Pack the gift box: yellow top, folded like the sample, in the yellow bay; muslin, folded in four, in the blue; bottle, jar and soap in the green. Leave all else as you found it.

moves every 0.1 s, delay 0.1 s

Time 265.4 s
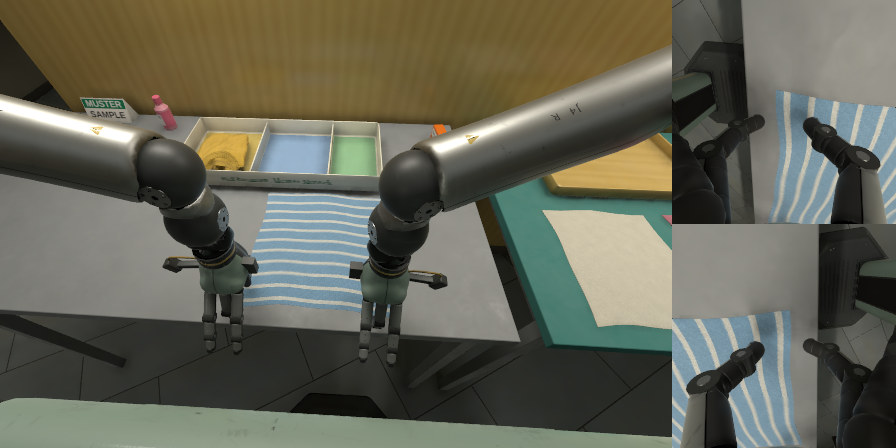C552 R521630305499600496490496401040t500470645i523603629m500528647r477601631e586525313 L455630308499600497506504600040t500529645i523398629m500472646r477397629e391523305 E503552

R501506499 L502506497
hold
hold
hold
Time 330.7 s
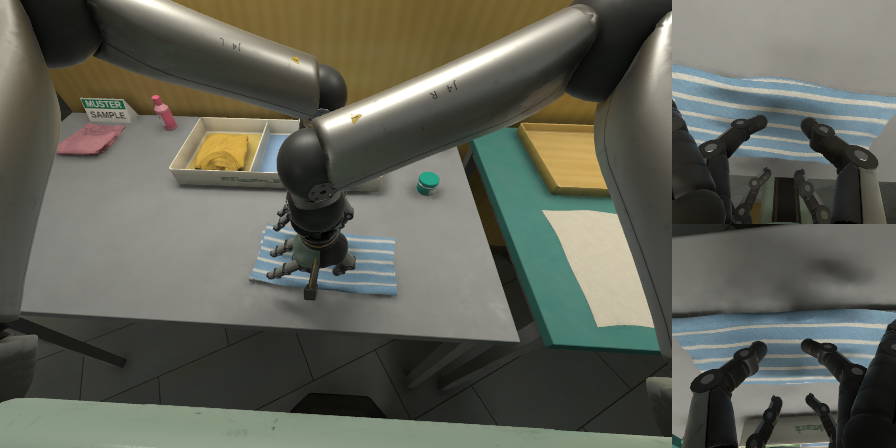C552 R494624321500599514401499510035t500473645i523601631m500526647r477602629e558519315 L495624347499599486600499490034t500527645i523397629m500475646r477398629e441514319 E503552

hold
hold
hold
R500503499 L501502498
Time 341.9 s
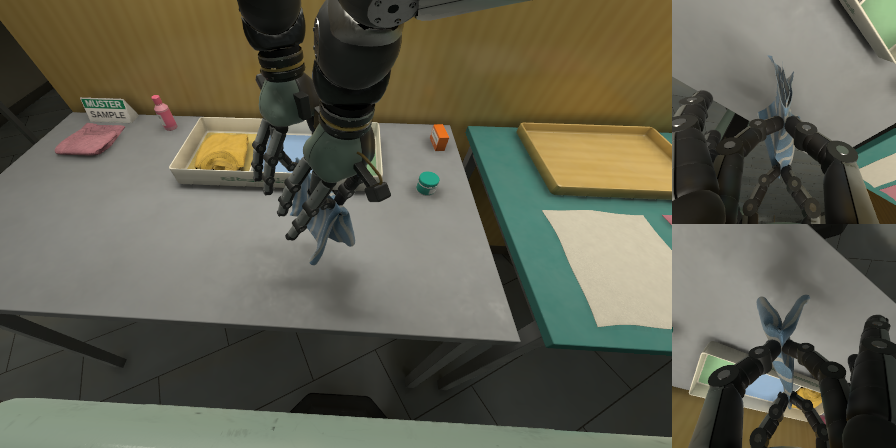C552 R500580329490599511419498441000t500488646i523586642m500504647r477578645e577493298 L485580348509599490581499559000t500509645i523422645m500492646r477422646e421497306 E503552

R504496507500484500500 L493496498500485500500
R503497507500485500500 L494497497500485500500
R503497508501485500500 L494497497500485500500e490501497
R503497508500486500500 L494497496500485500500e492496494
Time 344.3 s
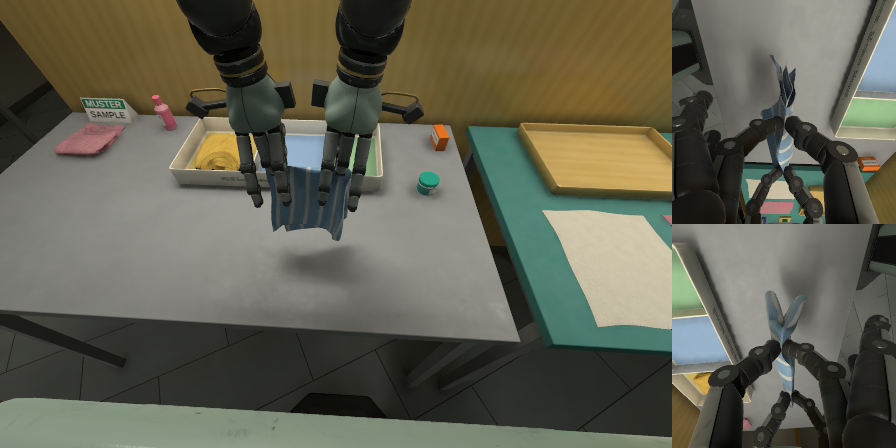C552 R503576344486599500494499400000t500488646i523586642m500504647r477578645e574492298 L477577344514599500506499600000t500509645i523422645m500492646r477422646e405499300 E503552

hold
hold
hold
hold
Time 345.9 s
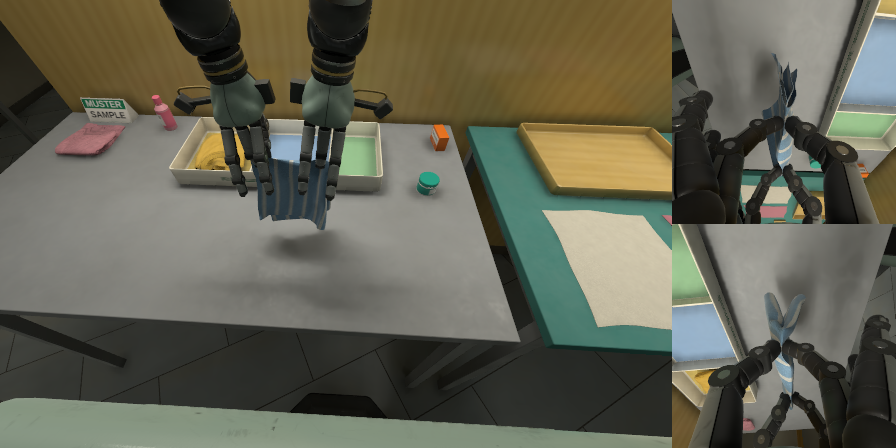C552 R492581356486599499494498400000t500488646i523586642m500504647r477578645e558497303 L466581355514599501505498600000t500509645i523422645m500492646r477422646e403501301 E503552

R482512521 L481510521
R484512521 L483511521
R486513520 L486512520
R488513518 L488512518
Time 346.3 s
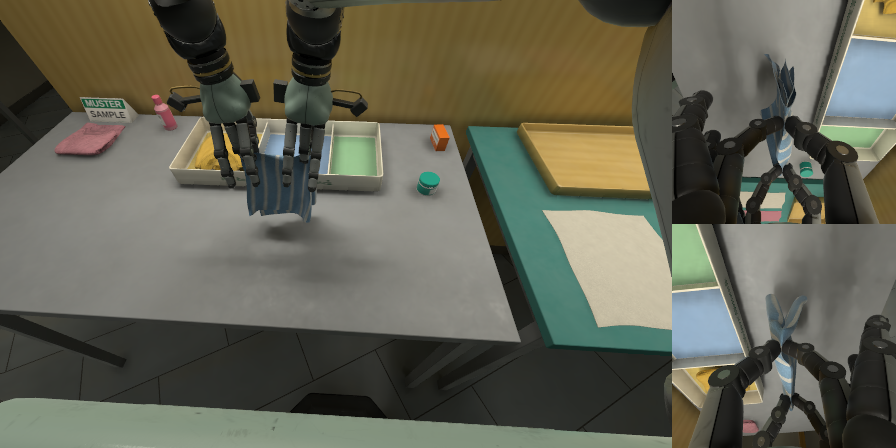C552 R485587365486599499494498400000t500488646i523586642m500504647r477578645e546504306 L459587365514599501505498600000t500509645i523422645m500492646r477422646e404504303 E503552

R489512516 L489511516
R491510513 L491510514
R492509512 L492509512
R494508510 L494507510
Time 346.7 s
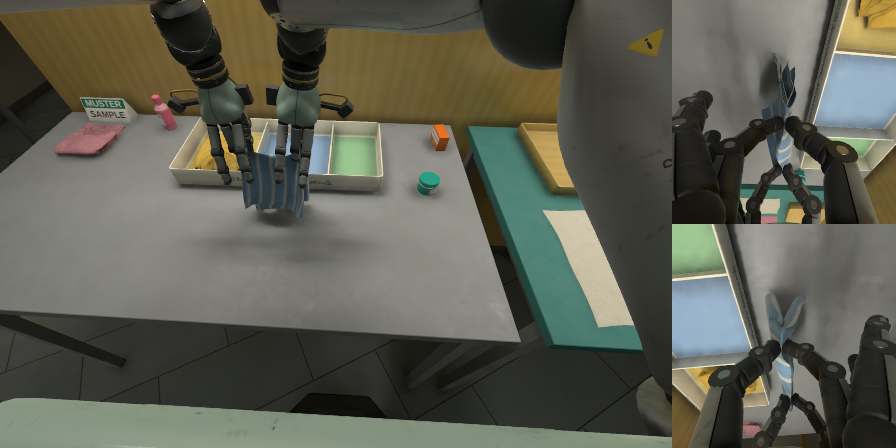C552 R480592372486599499494498400000t500488646i523586642m500504647r477578645e536511308 L454592372514599501505498600000t500509645i523422645m500492646r477422646e405507306 E503552

R497504505 L497504505
hold
R501499498
hold
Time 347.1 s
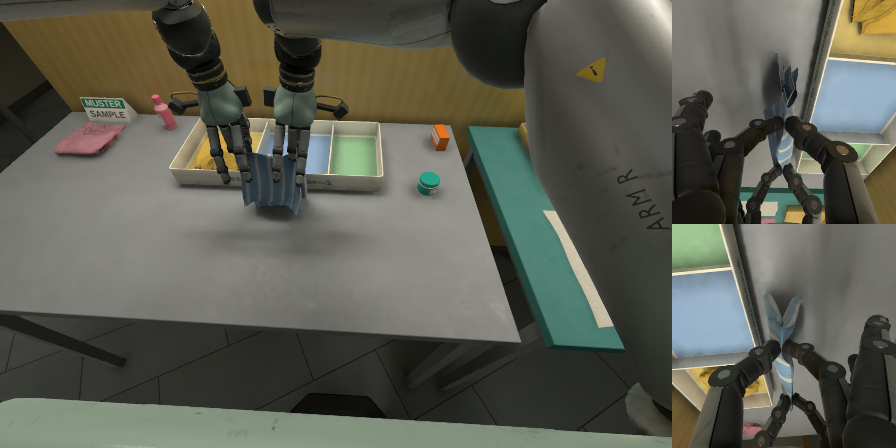C552 R479593374486599499494499400000t500488646i523586642m500504647r477578645e534513308 L453593373514599501505498600000t500509645i523422645m500492646r477422646e406508307 E503552

hold
hold
R502500499
R503500498 L501499499
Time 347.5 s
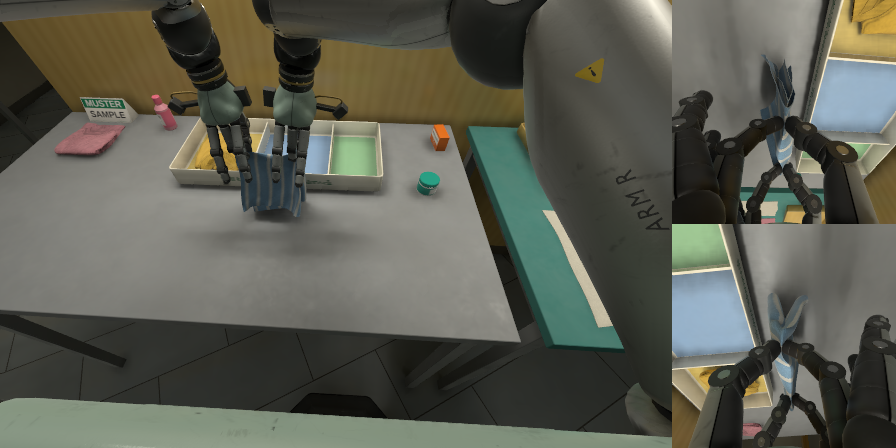C552 R479593374486599500494499400000t500488646i523586642m500504647r477578645e534513308 L453593373514599501505498600000t500509645i523422645m500492646r477422646e406508307 E503552

hold
hold
hold
hold
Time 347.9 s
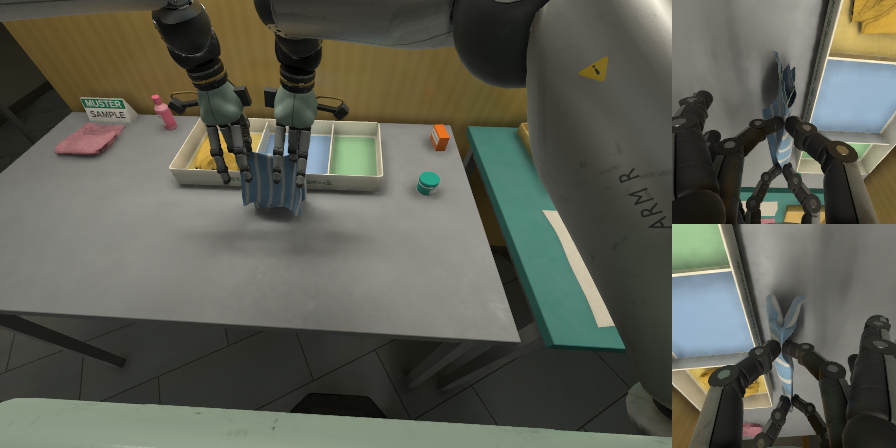C552 R479593374486599500494499400000t500488646i523586642m500504647r477578645e534513308 L453593373514599501505498600000t500509645i523422645m500492646r477422646e406508307 E503552

hold
hold
hold
hold
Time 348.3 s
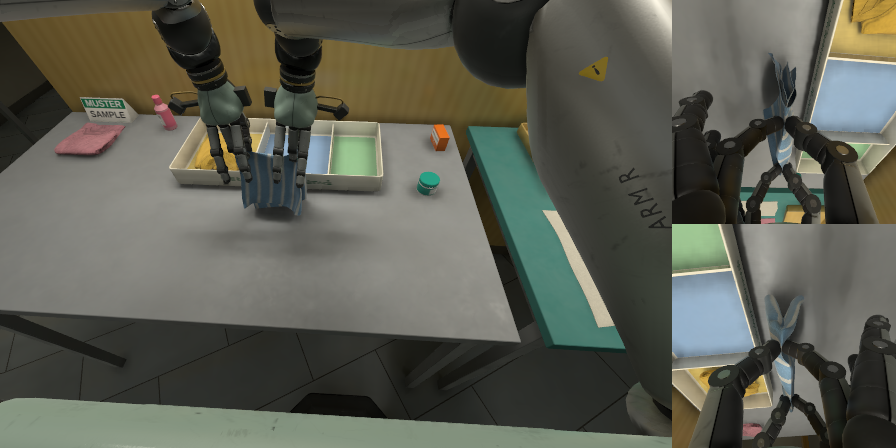C552 R479593374486599500494499400000t500488646i523586642m500504647r477578645e534513308 L453593373514599501505498600000t500509645i523422645m500492646r477422646e406508307 E503552

R502499497 L501499498 B501501500
L502499497
R503499496 L503499496 B503502500
R504499494 L504499495 B504503500
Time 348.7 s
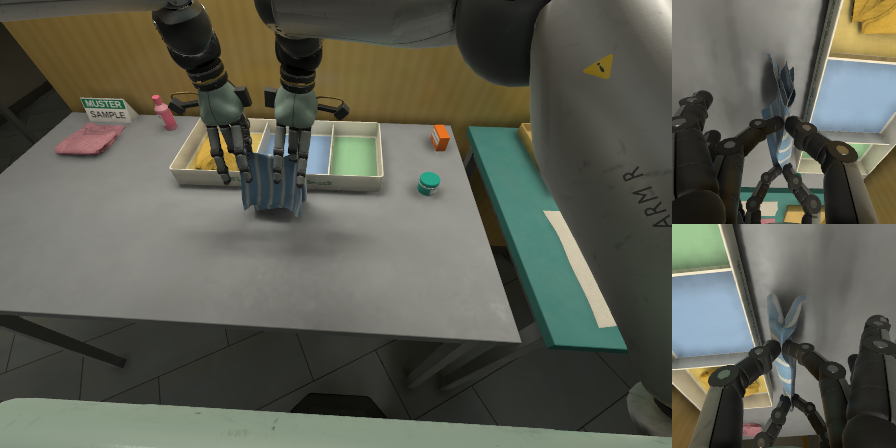C552 R480593373486599500494499400000t500488646i523586642m500504647r477578645e535512308 L454593373514599501505498600000t500509645i523422645m500492646r477422646e405508307 E503552

R505499494 L504499494 B505504500
R505500494 L504499494 B505504500
R505499492 L505498492 B506505500
R506498491 L507499491 B507505500
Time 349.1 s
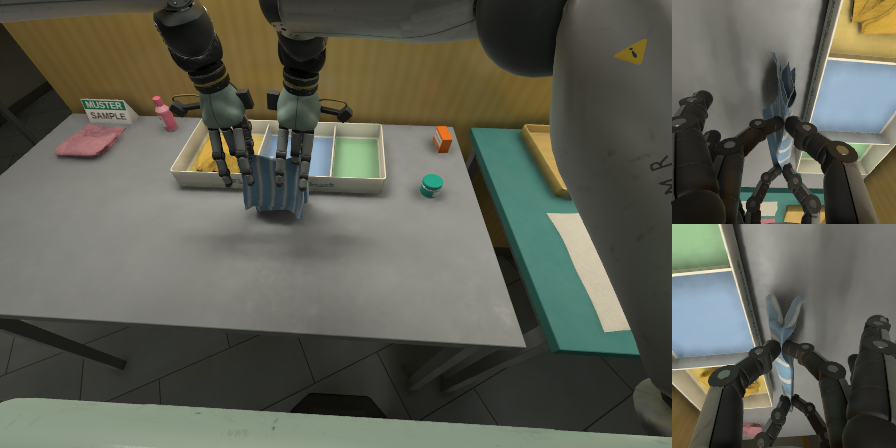C552 R481593371486599500494499400000t500488646i523586642m500504647r477578645e539510308 L455593370514599501505498600000t500509645i523422645m500492646r477422646e404508306 E503552

R507499490 L507499491 B508506500
R508499490499500500500 L507499490 B508506500
R508499490 L507499490 B509507500
R508499488 L508499488 B510508500
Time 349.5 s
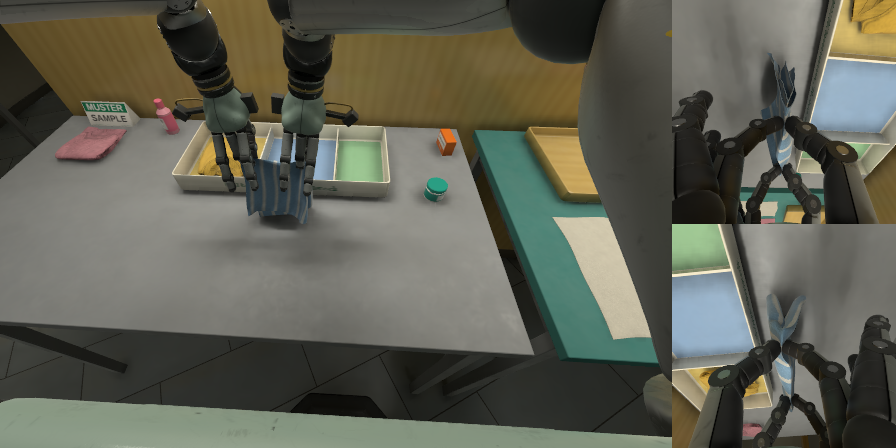C552 R484593367486599499494498400000t500488646i523586642m500504647r477578645e544508308 L458593366514599501505498600000t500509645i523422645m500492646r477422646e403508305 E503552

R508499487 L509499488 B511508500
R509499487 L508500488 B511508500
R510499487 L510499487 B512509501
R510499487 L510498486 B512509500
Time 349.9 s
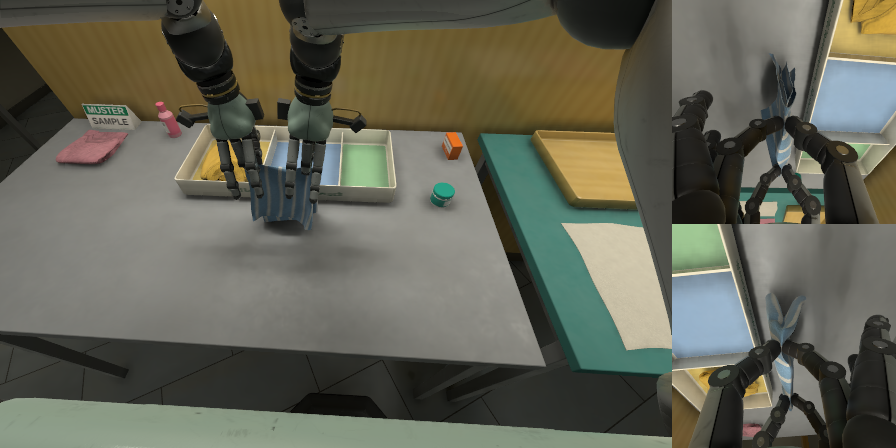C552 R487593362486599499494498400000t500488646i523586642m500504647r477578645e551505308 L461593361514599501505498600000t500509645i523422645m500492646r477422646e402508305 E503552

R509499486 L509499486 B512509500
R510499485 L510500485e501498499 B513510500
R511499485 L511499485 B513510500
R511499486 L510499486 B513510500
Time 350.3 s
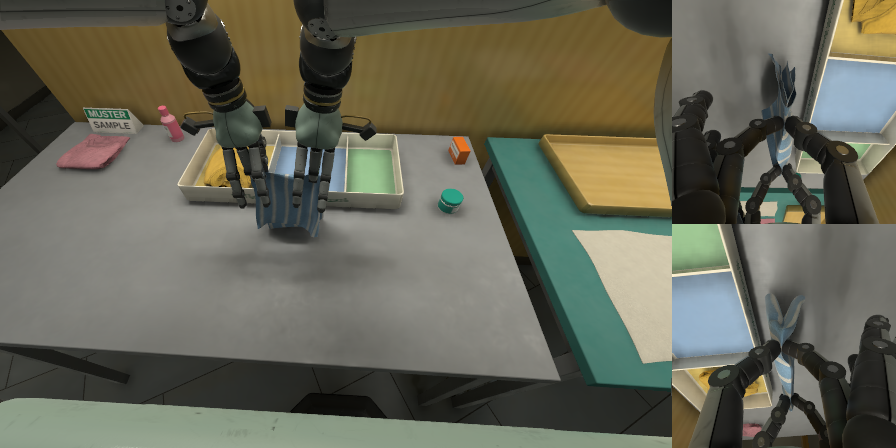C552 R491593356486599499494498400000t500488646i523586642m500504647r477578645e558503308 L465593356514599501505498600000t500509645i523422645m500492646r477422646e401507304 E503552

R511499486 L511499486 B513510500
R511499484 L511499484 B514511500
R510499485 L511499485 B514511500
R510499486 L510499486 B514510500
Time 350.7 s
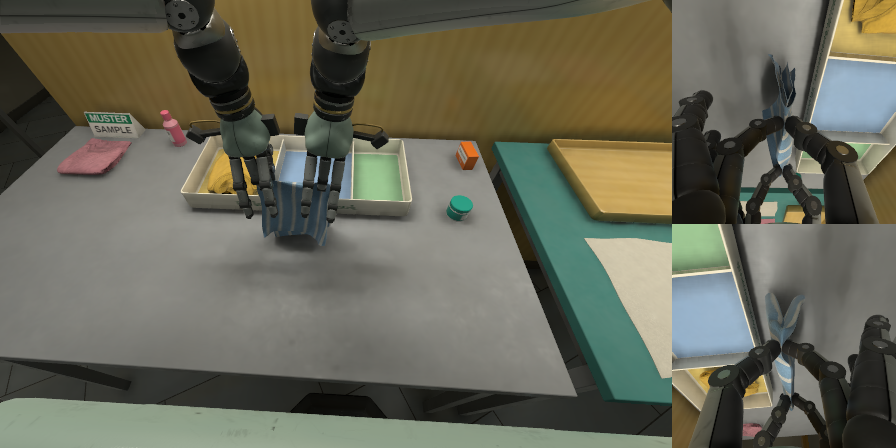C552 R495593350486599499494498400000t500488646i523586642m500504647r477578645e565502306 L469593350514599501505498600000t500509645i523422645m500492646r477422646e401507303 E503552

R511499485 L510499486 B513510500
R511499485 L511499485 B513510500
R510499485 L511499485 B513510500
R509499486 L509499486 B513509501
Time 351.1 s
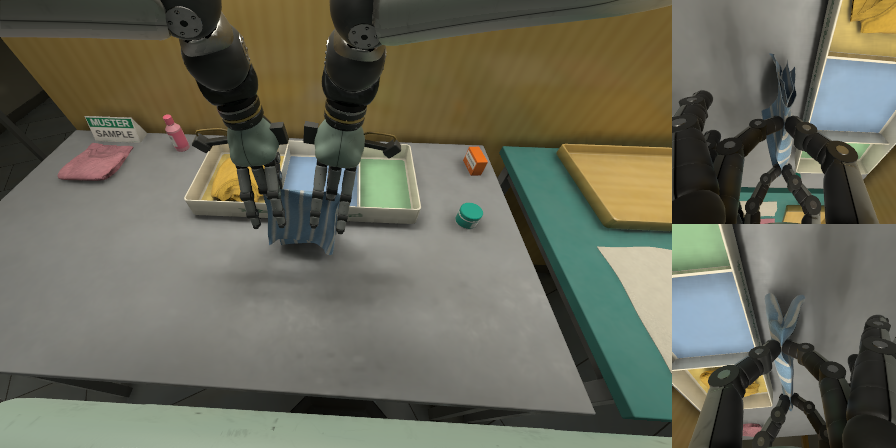C552 R499593344486599499494498400000t500488646i523586642m500504647r477578645e572501305 L473593344514599502505498600000t500509645i523422645m500492646r477422646e401506303 E503552

R510499487 L509499487 B512509501
R509499487e510496496 L509499487 B511509500
R509499488 L509499487 B511509499
R508499488 L508499487 B511508500
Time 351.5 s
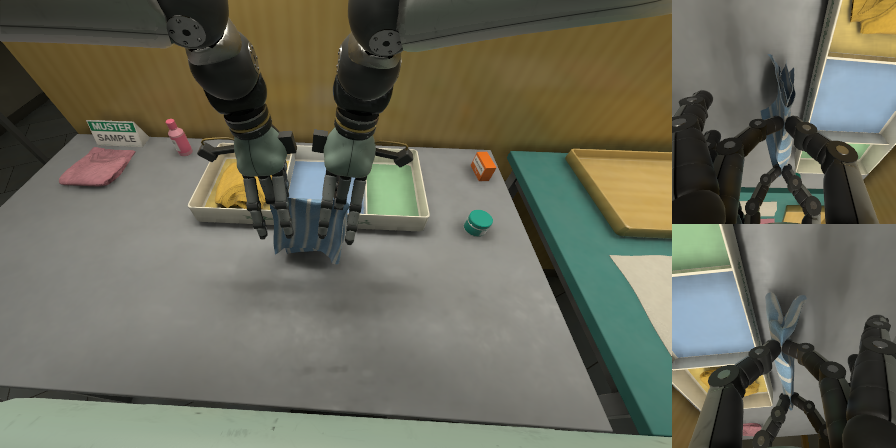C552 R503593339486599499494498400000t500488646i523586642m500504647r477578645e577500303 L477593339514599501505498600000t500509645i523422645m500492646r477422646e402506304 E503552

R508500489 L508500488 B510508500
R508500490 L508500490 B509507500
R507499489 L507499490 B509507500
R506499490 L506499491e503497500 B508506500
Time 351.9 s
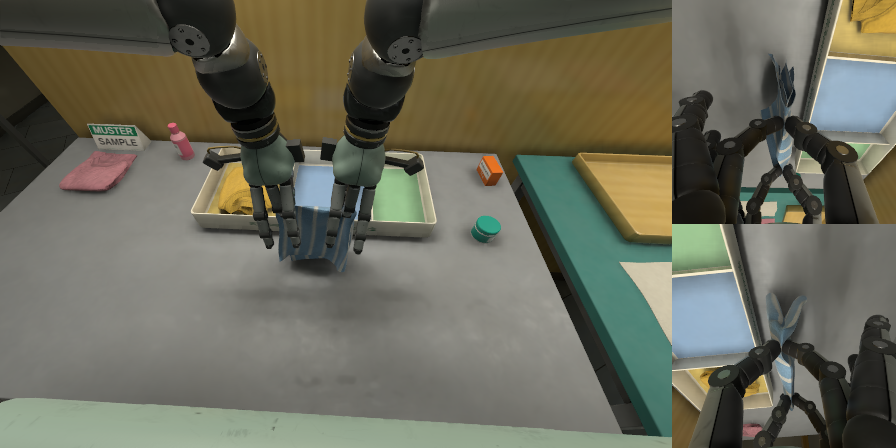C552 R506593335486599499494498400000t500488646i523586642m500504647r477578645e581500302 L480593334514599501505498600000t500509645i523422645m500492646r477422646e403506304 E503552

R505499492 L506499492 B507505500
R505499493501500500500 L505499492 B507505500
R505499493 L505498493500500499500 B506504500
R504499494 L504499495 B505504500
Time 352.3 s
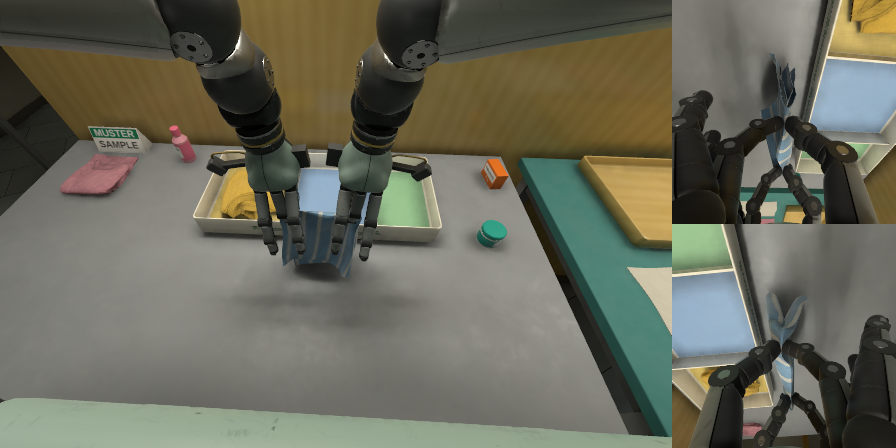C552 R508593332486599499494499400000t500488646i523586642m500504647r477578645e584499301 L482593331514599501505498600000t500509645i523422645m500492646r477422646e404505304 E503552

R503499495 L503500495 B503503501
R502499496 L502499495 B503502500
R502499497 L501499496
R502500498 B501501500
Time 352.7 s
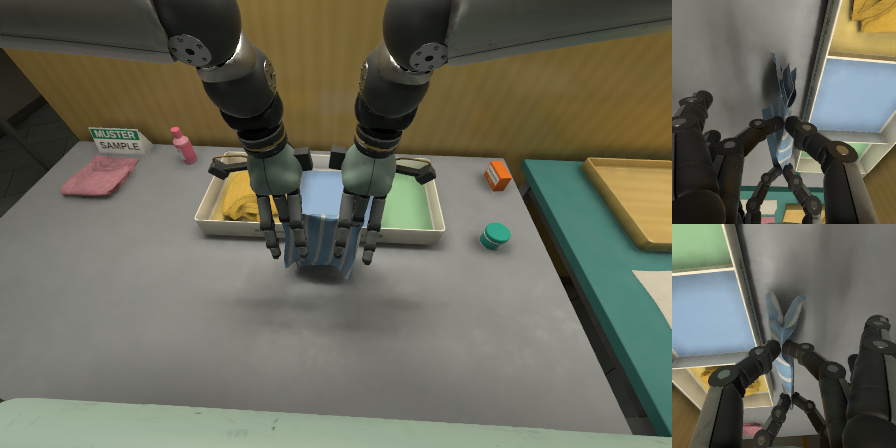C552 R509593331486599499494499400000t500488646i523586642m500504647r477578645e585499300 L483593330514599501505498600000t500509645i523422645m500492646r477422646e404505304 E503552

hold
hold
hold
hold
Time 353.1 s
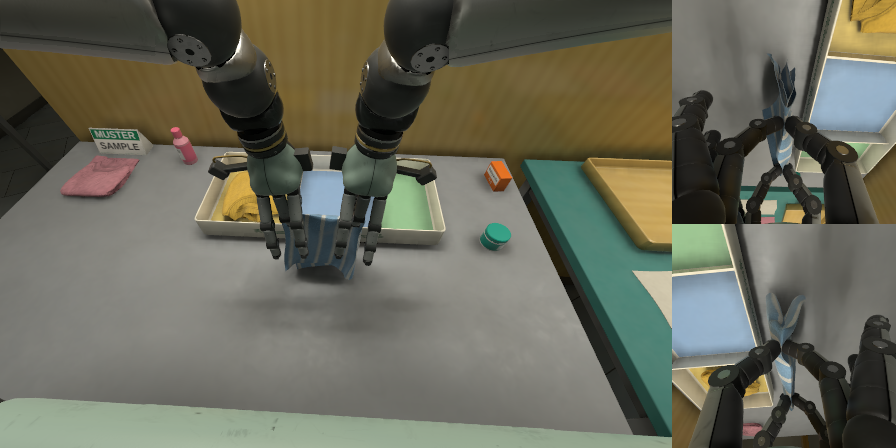C552 R509593331486599499494498400000t500488646i523586642m500504647r477578645e585499300 L483593330514599501505498600000t500509645i523422645m500492646r477422646e404505304 E503552

hold
hold
hold
hold
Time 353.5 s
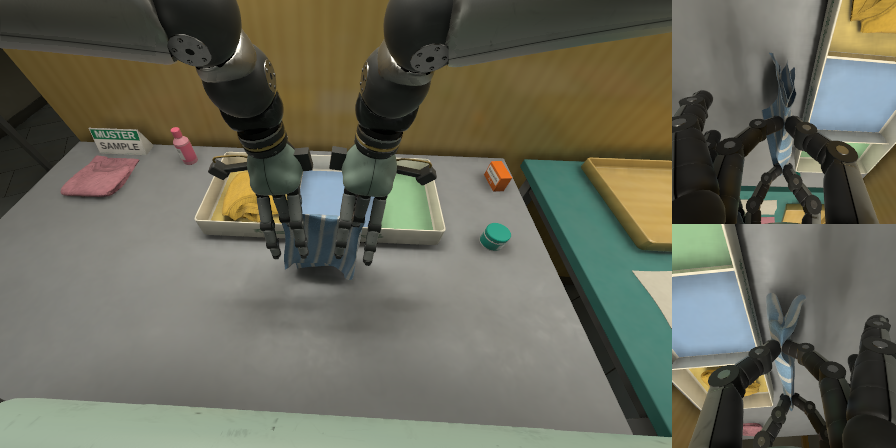C552 R509593331486599499494498400000t500488646i523586642m500504647r477578645e585499300 L483593330514599501505498600000t500509645i523422645m500492646r477422646e404505304 E503552

hold
hold
hold
hold
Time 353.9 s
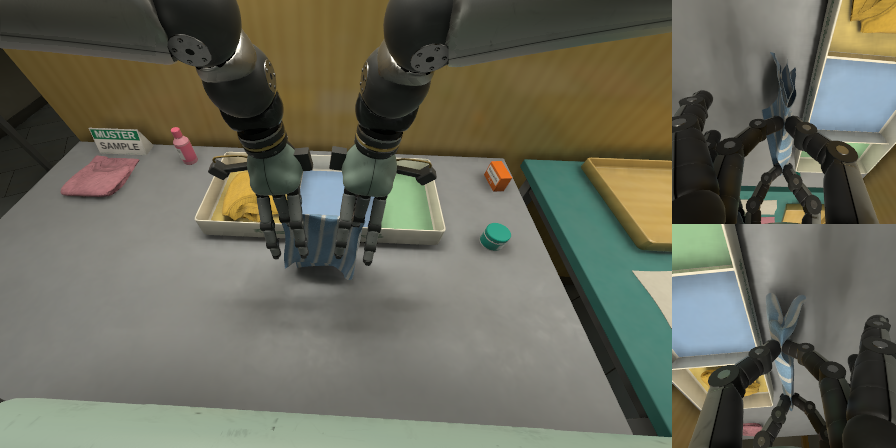C552 R509593331486599499494498400000t500488646i523586642m500504647r477578645e585499300 L483593330514599501505498600000t500509645i523422645m500492646r477422646e404505304 E503552

hold
hold
hold
hold
R501501504 L501502504
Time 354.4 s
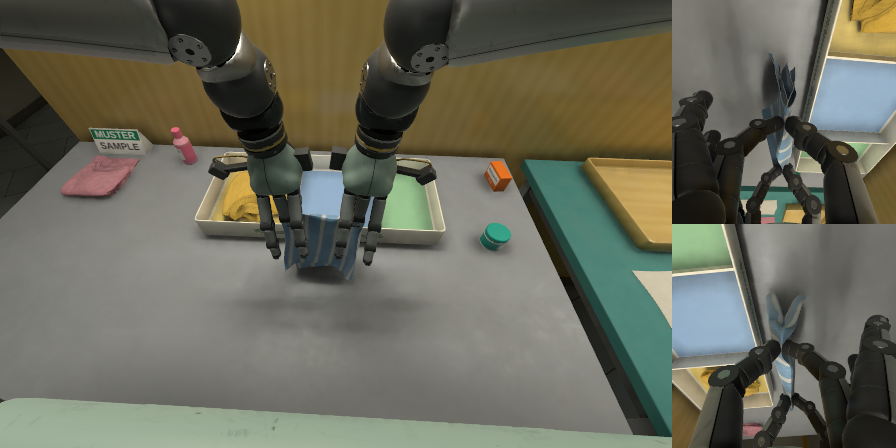C552 R509593331486599499494498400000t500488646i523586642m500504647r477578645e585499300 L483593330514599501505498600000t500509645i523422645m500492646r477422646e404505304 E503552

R502504509 L502504509
R502505512 L502505511
R502505512 L502505512
R502505512 L502506512500501500500
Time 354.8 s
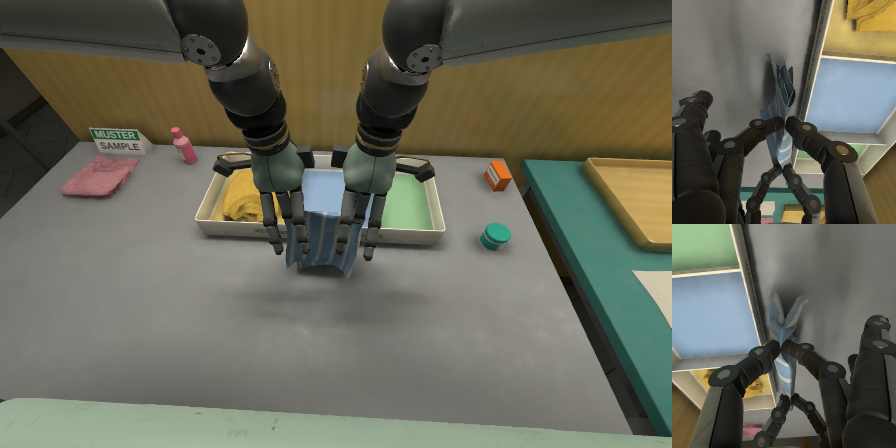C552 R510595335486599499494498400000t500488646i523587642m500504647r477578645e584501302 L483595334514599501505498600000t500509645i523422645m500492646r477422646e406506306 E503552

R502505513 L502506513
R502505514 L502506514500500501500
R503506515500501500500 L502506515
R503507517 L503507517
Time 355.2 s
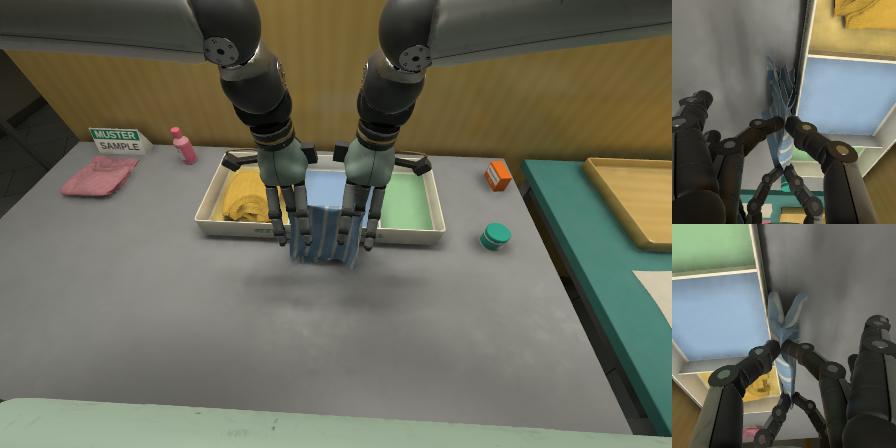C552 R510598342486599499494498400000t500488646i523587642m500504647r477578645e582503304 L484598341514599500506499600000t500509645i523422645m500492646r477422646e409508309 E503552

R503508518 L503507518
R502508519501500500500 L502508519
R502508520 L502508520
R502508521 L502509521e514505508
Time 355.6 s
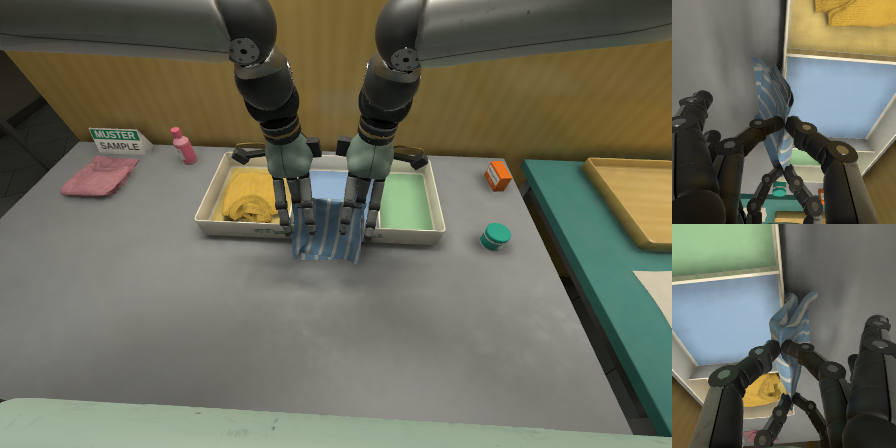C552 R512602350486599499493498400000t500488646i523587642m500504647r477578645e579506307 L485601349514599500506499600000t500509645i523422645m500492646r477422646e413511312 E503552

R503509522 L503509522e515505508
R503510523 L503509523501500500500e515506508
R502511522501500500500 L502510523
R502511521502500500500 L502511522502500500500
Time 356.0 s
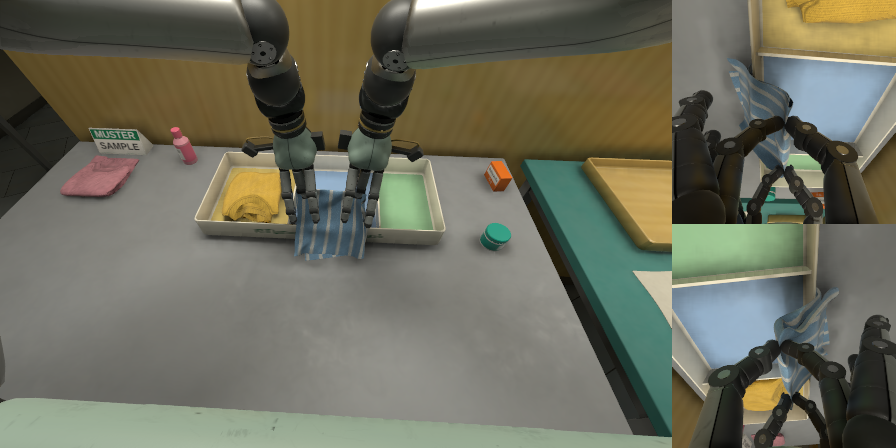C552 R513606360486599499493499400000t500488646i523587642m500504647r477578645e574510310 L486606359514599501506499600000t500509645i523422645m500492646r477422646e419513315 E503552

R502511522 L502511522
R502511522502500500500 L501511522502500500500
R501511522 L501511522502500500500
R501512520502500500500 L502511520502500500500
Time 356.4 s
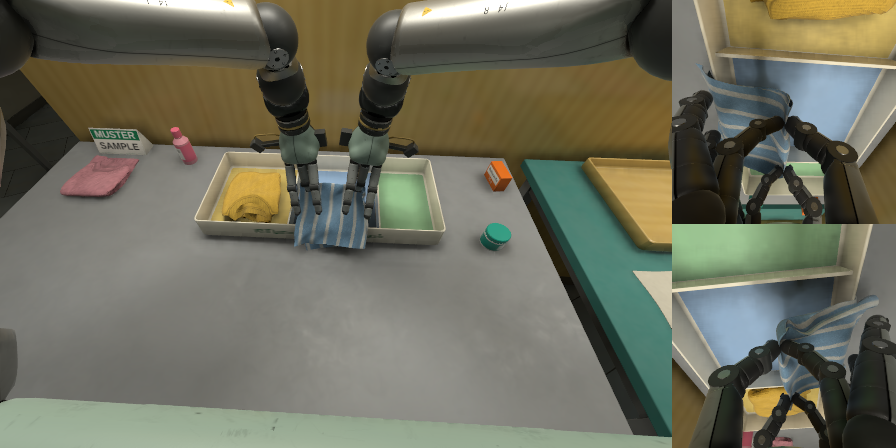C552 R513611370486599502494501400000t500488646i523587642m500504647r477578645e569515313 L487611370514599502506497600000t500509645i523422645m500492646r477422646e425517318 E503552

R502512519 L502511519502500500500
R502512517502500500500 L502511517502500500500
R502511515 L501512515
R501511513 L501511514
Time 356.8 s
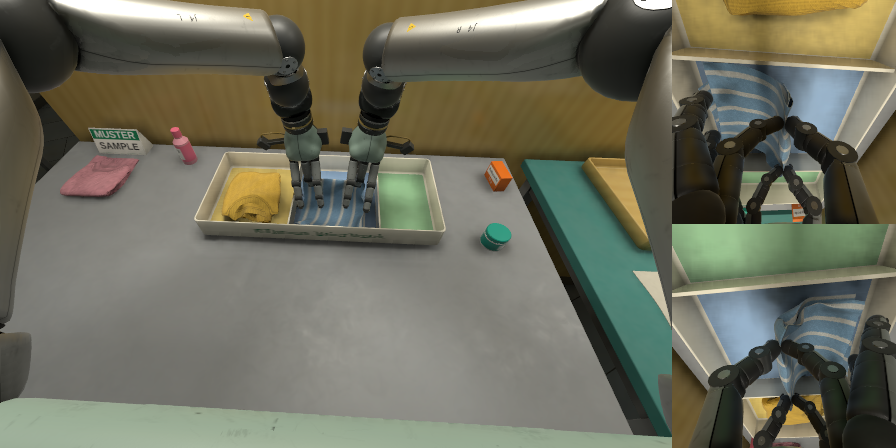C552 R514617379486599503494503400000t500488646i523587642m500504647r477578645e564521315 L488617378514599504506495600000t500509645i523422645m500492646r477422646e430521321 E503552

R501511513501500500500 L501511513501500500500
R501512511 L501511511
R501511509 L500512509
R501511507e490519505 L501511507
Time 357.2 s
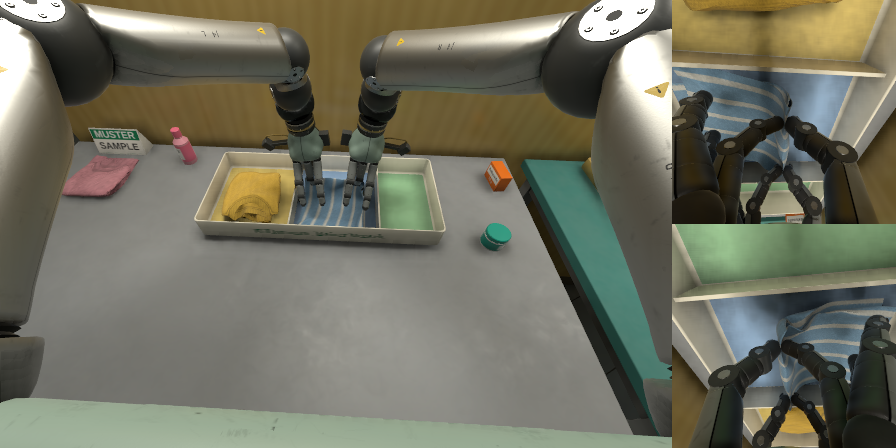C552 R514622385486599504494503400000t500488646i523586642m500504647r477578645e560526317 L488622384514599505506494600000t500509645i523422645m500492646r477422646e434526323 E503552

R500511506500500500500e490521505 L501511506500500500500
R501512505e489519504 L500511505
R501510504e489517503 L500510504
R500505501500500500500e492513502 L500506502500500500500
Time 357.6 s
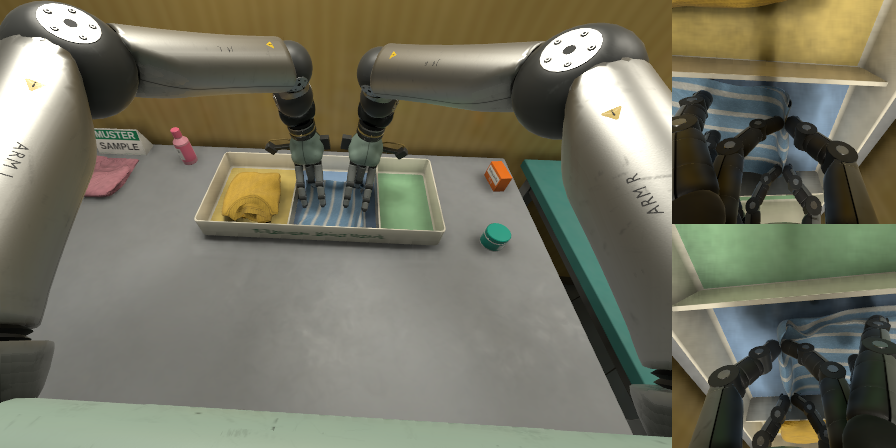C552 R515627388487599504494503400000t500488646i523587642m500504647r477578645e557533318 L488627387514599505506494600000t500509645i523422645m500492646r477422646e437530324 E503552

R500501499e495507501
Re495502500
hold
hold
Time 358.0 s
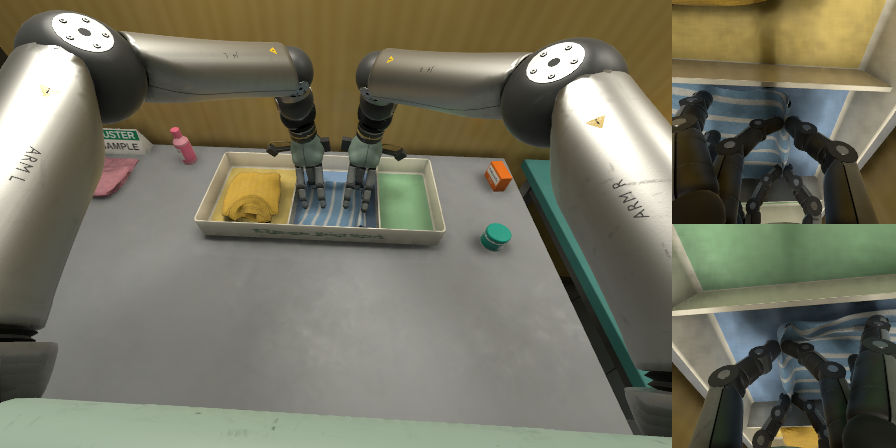C552 R515628388487599503494503400000t500488646i523587642m500504647r477578645e556534319 L488628388514599505507494600000t500509645i523422645m500492646r477422646e438530324 E503552

hold
hold
R501499499499500501500t500513494i500504497m500483491r500502499 L500499498499500500500t500489495i500498499m500515493r500497498
R500500499t500505497i500508494m500495496r500511494 L499500498t500498498i500488494m500505497r500488493
R500501499500501500500t500495499i500514489m500509499r500518489 L499501499t500508500i500482490m500493500r500483491
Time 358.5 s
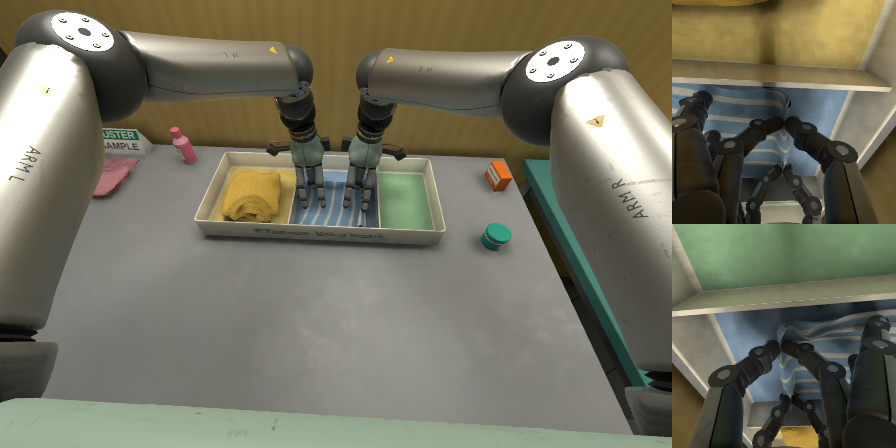C552 R515628389486599503494502400000t500488646i523587641m500504647r477579645e556534319 L488628387514599504507495600000t500510645i523421644m500492646r477421645e438530324 E503552

R500502501502501500500t500491499i500513490m500514499 L500502501502500500500t500511500i500484490m500489501r500482489
R501502503504500500500t500490500m500515500r500513491 L500502502505500500500t500511500i500488491m500487501r500486490
R501503504506500500500t500494500i500506495m500509501r500510492 L500502503506500500500t500507500i500491492m500493501
R501502505506500500500 L500501504506500500500t500503500r500495496
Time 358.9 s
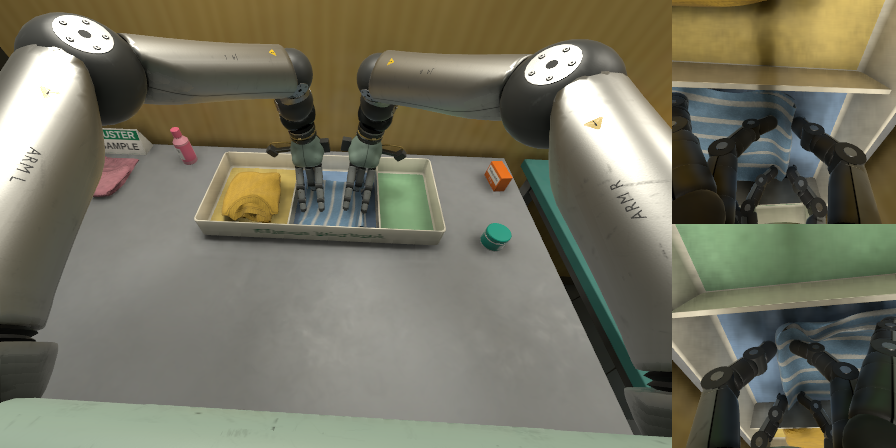C552 R515629390486599507493506400019t500481645i523596635m500517646r477599633e558534319 L488630389514599508506491599019t500519645i523402633m500482647r477401632e436531324 E503552

R501501505505500500500 L501501504505500500500
R501500505504500500500r500503497 L501501504504500499500
R500500504503500500500 L500500504i500499500
R500499502m500499500 L500497502501499500500
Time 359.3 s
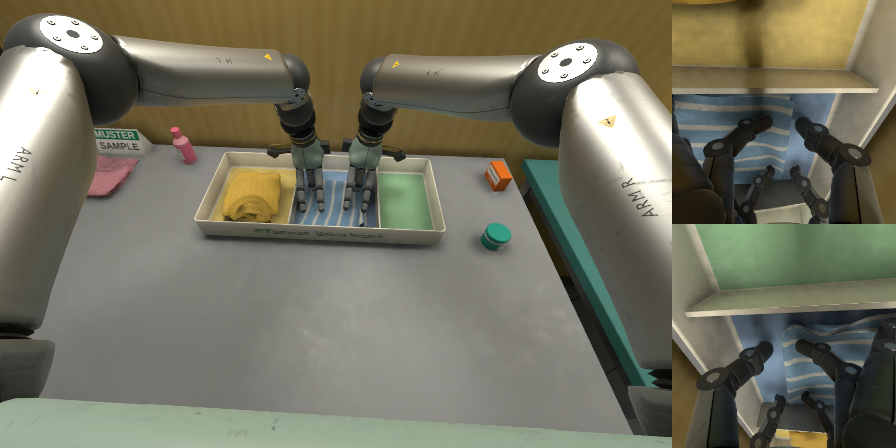C552 R515630393486598513493512401022t500479645i523596635m500520647r477600632e559534319 L488630391515598515506484599022t500521645i523398629m500481647r477398629e434531324 E503552

R500496501i500503498 L501495501
R501493502 L501492502
R501489502i500504497 L500489502
R500485503i500505496 L500485503
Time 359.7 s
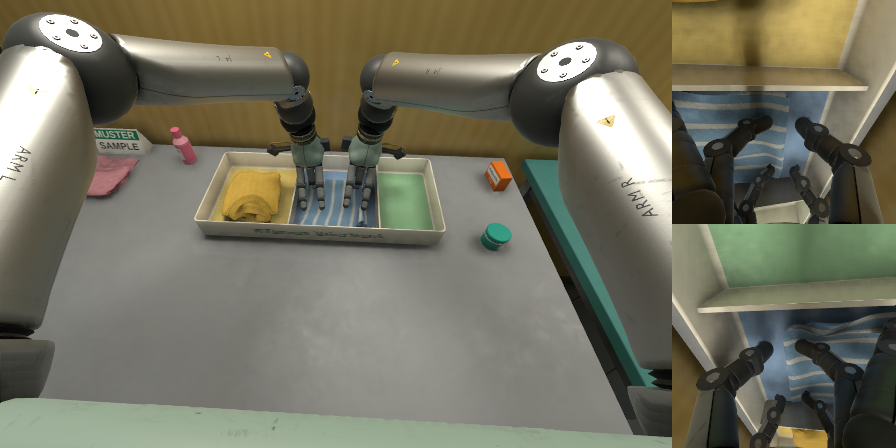C552 R515628394486598514493513401021t500479645i523598633m500519647r477600631e559533319 L488628393514598515506484599022t500521645i523397629m500481647r477397629e435530324 E503552

R500482504 L500482503
R501479502497500500500 L500479502498501500500
R501476499494500500500 L500475500495501500500
R500473495494500500500 L500473495493500500500
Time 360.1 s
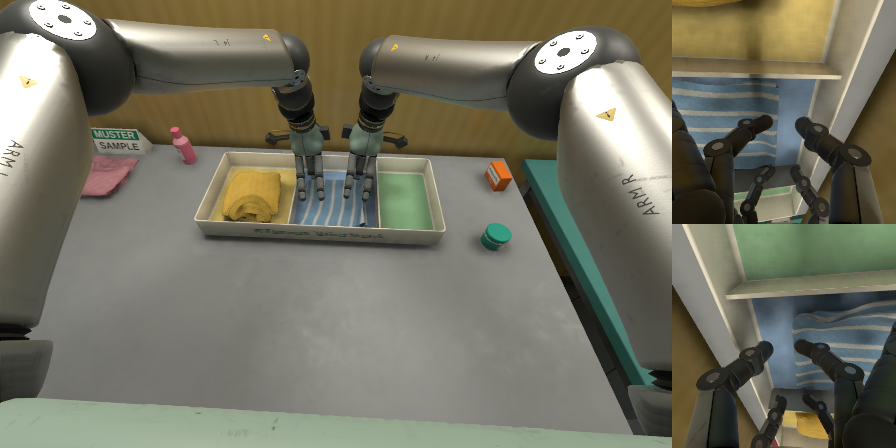C552 R515620396486598511493510401021t500479645i523602629m500519647r477600631e554531318 L488620394515598513506486599022t500521645i523397629m500481647r477397629e438526323 E503552

R500473491494500500500 L500473491493500501500
R500476488493500500500 L501477488493500501500
R500481488493500500500 L500481488493500500500
R500490492 L500490493
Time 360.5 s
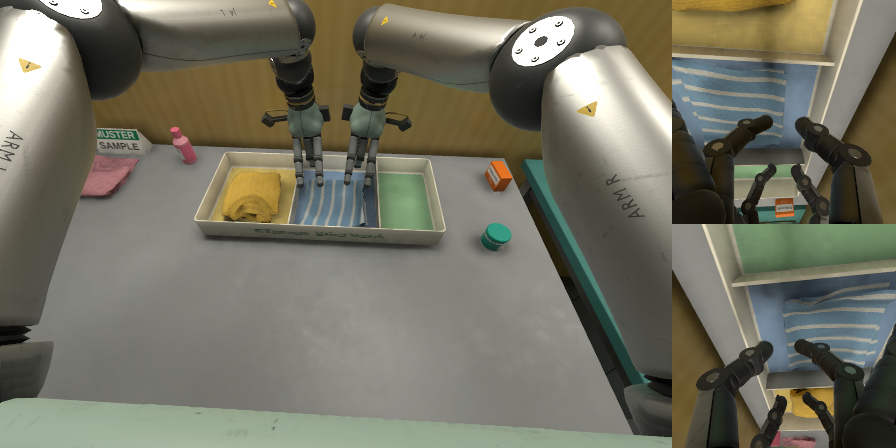C552 R515609393486599501493501400021t500479645i523603629m500519647r477600631e548527317 L488610391514599502506497600022t500521645i523397629m500481647r477397629e443522322 E503552

L500496497
R501500497
hold
hold
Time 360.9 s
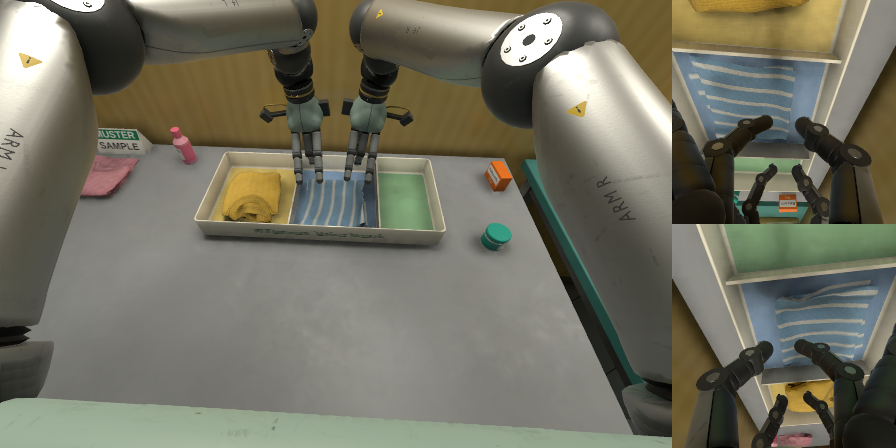C552 R515608392486599499493498400021t500479645i523603629m500519647r477600631e548527316 L488608390514599500506499600022t500521645i523397629m500481647r477397629e443521321 E503552

hold
R501499497 L499500498
R501499496
hold
hold
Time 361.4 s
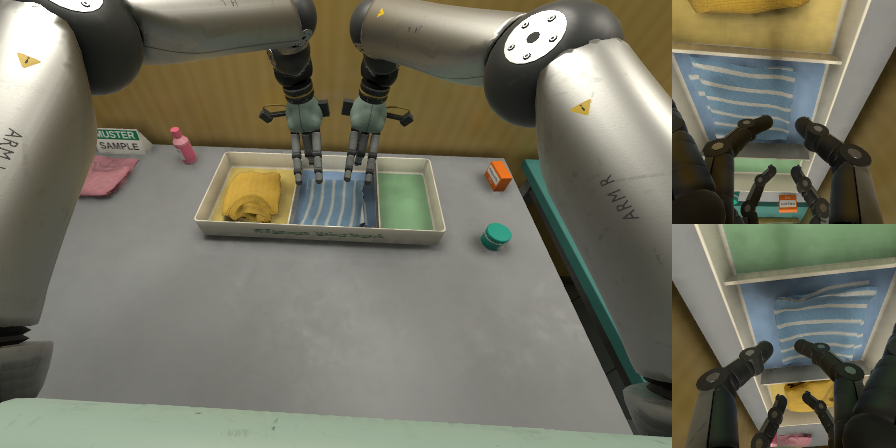C552 R515608391486599499493498400021t500479645i523603629m500519647r477600631e548526316 L488608390514599500506499600022t500521645i523397629m500481647r477397629e443521322 E503552

hold
Lt500503501i500502501m500497501r500501501
Lt500516504i500508506m500484503r500508506
Lt500531505i500517512m500470504r500516512
Lt500545501i500523514m500456500r500521513
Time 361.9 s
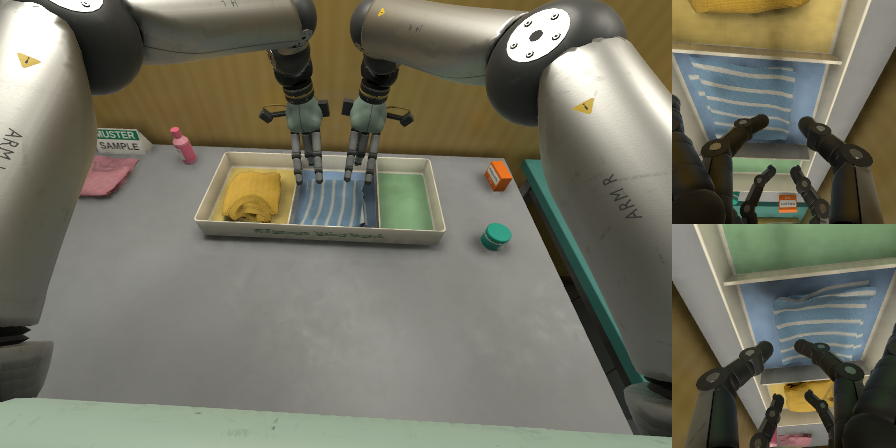C552 R515608391486599499493498400021t500479645i523603629m500519647r477600631e548526316 L488608390514599500506499600050t500534649i523405635m500466650r477405635e443521322 E503552

Lt500540497i500521511m500464497r500521511
Lm500476496
Lt500516495m500487496
Lt500509497i500502501m500493498
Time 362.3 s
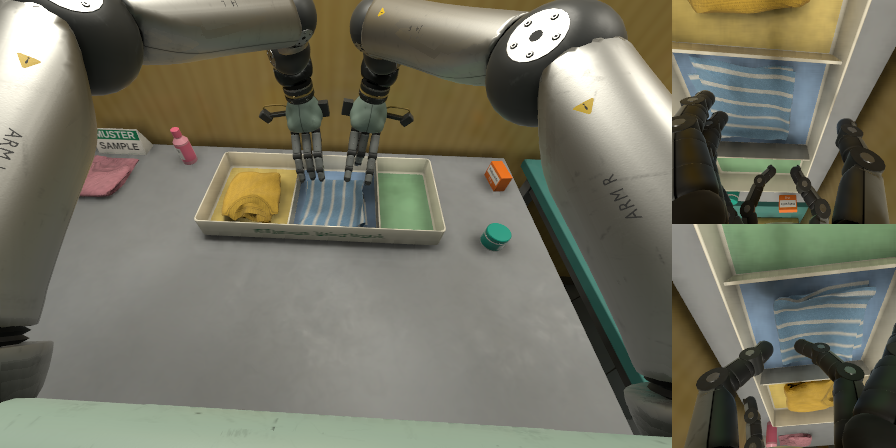C552 R515608391486599499493498400021t500479645i523603629m500519647r477600631e548526316 L488608390514599500506499600124t500571647i523425646m500429648r477425646e443521322 E503552

Lr500501501
Rt500497501i500499501m500503501r500502498 Lt500502499
Rt500484505i500492506m500516504r500496503
Rt500464505i500483512m500536504r500485510
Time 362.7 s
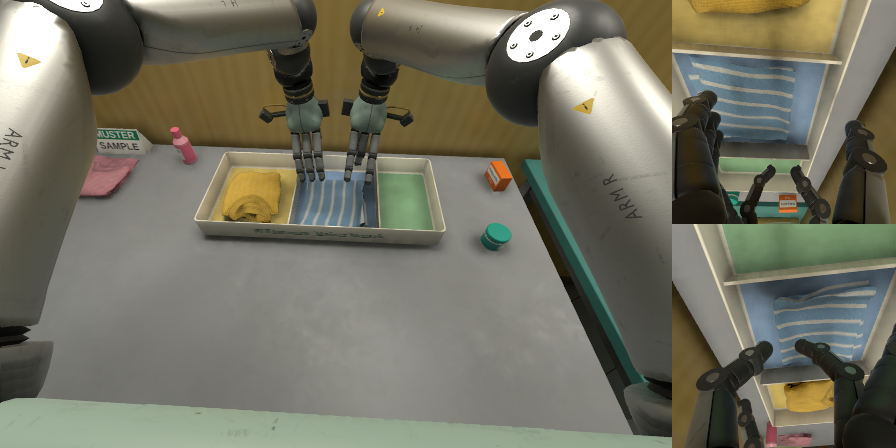C552 R515608391486599499493498400029t500476646i523601631m500523648r477598633e548526316 L488608390514599500506499600126t500575645i523426646m500426646r477425646e443521322 E503552

Rt500455501i500479514m500540501r500478513
Rt500461497i500479512m500539496r500482509
Rt500475495i500486507m500525495r500491503
Rt500485495
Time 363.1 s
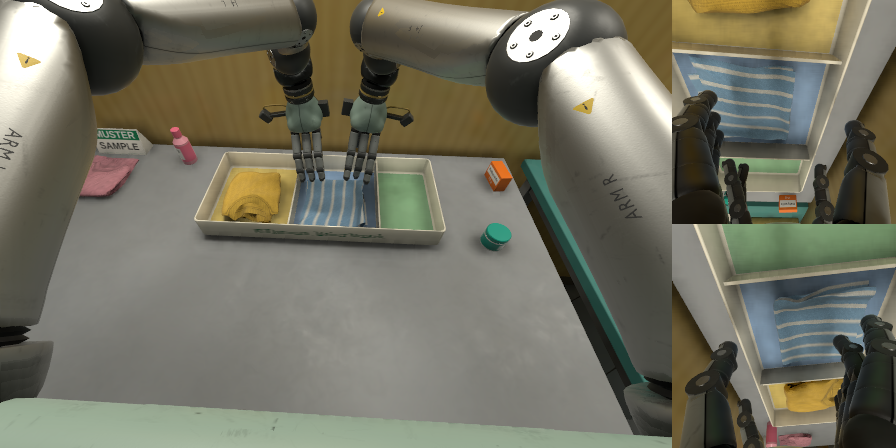C552 R515608391486599499493498400119t500432648i523577646m500569648r477574648e548526316 L488608390514599500506499600126t500576645i523426646m500426646r477426647e443521322 E503552

Rt500491497i500497501r500500499
Rt500495498
R503499497499502500500t500501499i500496500m500497500r500496500 L497498498500501501500t500497500i500504500m500504500r500504500
R508498494499505500500t500507500i500492500m500493500r500493500 L492497498501504502500t500493500i500508500m500507500r500507500
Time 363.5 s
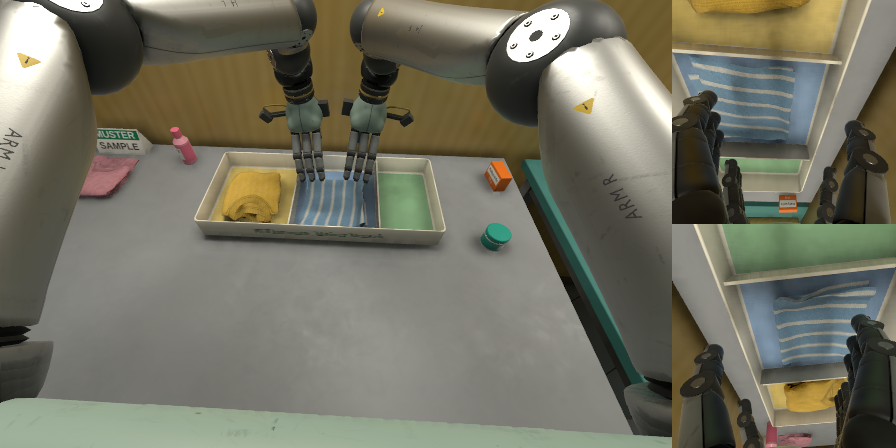C552 R515608391486599499492498400126t500425645i523573647m500573647r477573647e548526316 L488608389514599500507499600126t500575645i523427647m500427647r477427647e443521321 E503552

R512496492500507499500t500509500i500490500m500491500r500491500 L488495498503506502500t500490500i500510500m500510500r500510500
R514495492500507499500t500510500i500490500m500490500r500490500 L486495498503507503500t500489500i500510500m500510500r500510500
R513495491499508499500t500509500i500490500m500490500r500490500 L486494498503507503500t500491500i500510500m500510500r500510500
R514496491499509499500t500508500i500490500m500490500r500489500 L486495499503507503500t500493500i500510500m500510500r500510500
